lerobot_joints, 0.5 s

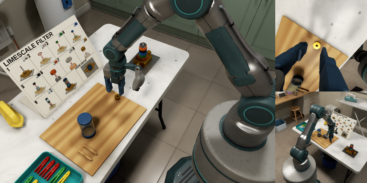R joints -22 37 106 0 37 -98, 526 200 68, -1 0 -100, -86 -50 1, 42. Torso joints 106. Base. Camera -48 597 876, 49 -43 -76, -66 -75 0
{"j1.pos": -22.0, "j2.pos": 37.0, "j3.pos": 105.8, "j4.pos": -0.1, "j5.pos": 37.4, "j6.pos": -98.1, "grip.pos": 46, "t1.pos": 106.0, "forward.pos": 0.0, "left.pos": 0.0, "turn_left.pos": 0.0}

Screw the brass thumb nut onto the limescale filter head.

{"j1.pos": -21.8, "j2.pos": 38.4, "j3.pos": 105.6, "j4.pos": 0.0, "j5.pos": 36.3, "j6.pos": -98.3, "grip.pos": 46, "t1.pos": 106.0, "forward.pos": 0.0, "left.pos": 0.2, "turn_left.pos": 0.0}
